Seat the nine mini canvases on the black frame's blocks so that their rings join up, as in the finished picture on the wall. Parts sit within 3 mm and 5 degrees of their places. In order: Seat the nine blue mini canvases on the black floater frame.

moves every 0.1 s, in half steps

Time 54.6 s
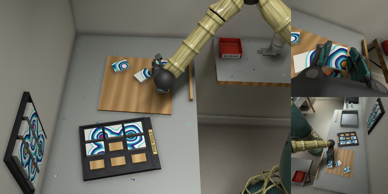C553 R520826538497555584600499504054e602723545

R447492396498456497500
R447494396499456498500
R446496392497456499500
R446496392497456499500
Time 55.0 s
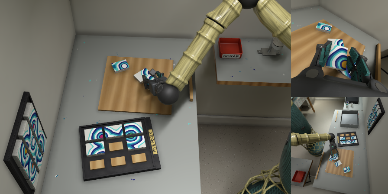C553 R509824515471556578593498536054e596720535

R446496395499454498500
R445498393499454498500
R445498393499454498500
R445498393499454498500
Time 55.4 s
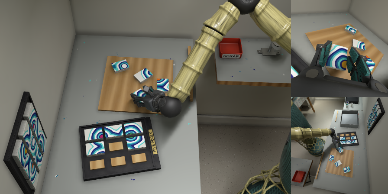C553 R496824492448557564576496565054e591719526

R446500395499454498500
R446502395499454498500
R445502393499454498500
R444502391500454500500
